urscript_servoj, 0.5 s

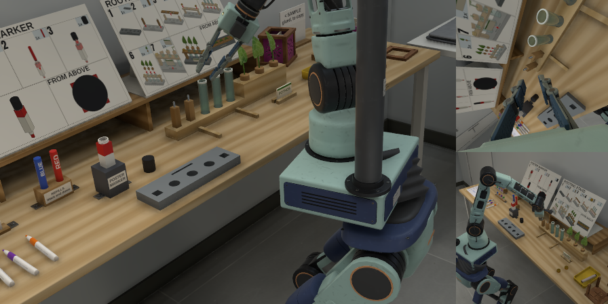R joints 47 14 5 116 49 47 -18, 479 -197 979, 53 29 -80, -67 -43 -60, 33. Torso joints 289. Base. Camera -404 1167 1572, 47 -75 -47, -87 -49 -8
servoj([0.8158, 0.2483, 0.0810, 2.0320, 0.8499, 0.8265, -0.3113])
rq_move(195)
set_torso([0.289])
set_base([0.000, 0.000, 0.0000])

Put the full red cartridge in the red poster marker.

servoj([0.7208, 0.2576, 0.2477, 2.0677, 0.9493, 0.7421, -0.7509])
